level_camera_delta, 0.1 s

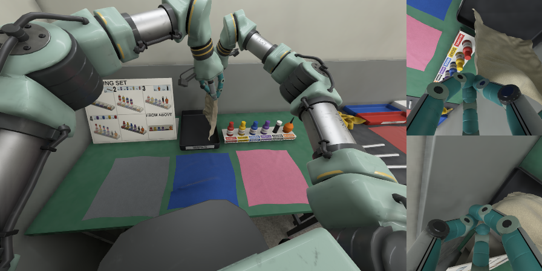R 31 235 680, -30 79 54, -3 55 -83, 0, tips 0 -1 145, 10 -5 148, 6 9 145. L 42 231 463, 27 93 26, -88 13 46, 0, tips 0 4 148, 7 -2 148, 0 -7 145. Base. Head -17 43. Camera 506, 0 69 73, 100 0 0

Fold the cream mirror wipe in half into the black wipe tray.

R492499499500500500546t500524482i461488468m524473471 L492499499500500500543t500470477i464518468m526522473 B500500500 E500500
